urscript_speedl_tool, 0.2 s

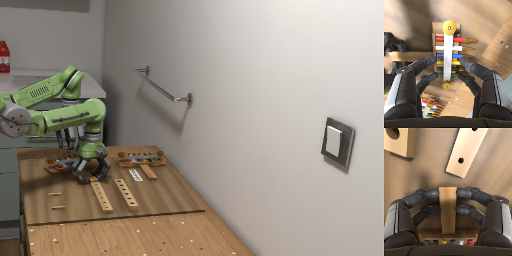R -294 691 1637, 0 100 0, -74 0 -68, 27, tips 18 -22 129, 18 21 129, -18 21 129, -18 -22 129. L -395 608 1742, 0 100 0, -68 0 73, 42, tips 18 29 146, 18 -29 146, -18 -29 146, -18 29 146. Base. Camera 701, 3 27 96, 100 -9 0

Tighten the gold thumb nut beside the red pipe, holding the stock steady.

speedl(in_tool([0.000, 0.000, 0.000, 0.00, 0.00, 0.00]), a=5) # right
rq_move(231) # right
set_thumb([0.000, 0.000, 0.000]) # right
set_index([0.000, 0.000, 0.000]) # right
set_middle([0.000, 0.000, 0.000]) # right
set_ring([0.000, 0.000, 0.000]) # right
speedl(in_tool([0.098, 0.035, -0.002, 0.00, -0.01, -1.88]), a=5) # left
rq_move(169) # left
set_thumb([0.000, 0.000, 0.000]) # left
set_index([0.000, 0.000, 0.000]) # left
set_middle([0.000, 0.000, 0.000]) # left
set_ring([0.000, 0.000, 0.000]) # left
set_base([0.000, 0.000, 0.00])
